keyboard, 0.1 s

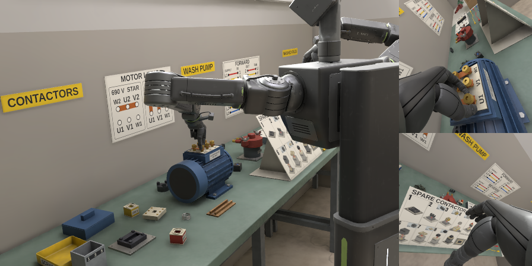R 443 168 1618, 0 100 0, -50 0 86, 81, tips 13 -10 103, 18 89 104, 3 90 105, -11 90 102, -24 88 86. L -18 402 1459, -1 100 -2, -24 -2 -97, 12, tips 13 -23 105, 13 -57 106, 5 -37 56, -8 -35 49, -18 -35 44. Base. Camera 599, -2 23 97, 100 7 0

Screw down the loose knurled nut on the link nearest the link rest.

L> q12 ring 0 1 1
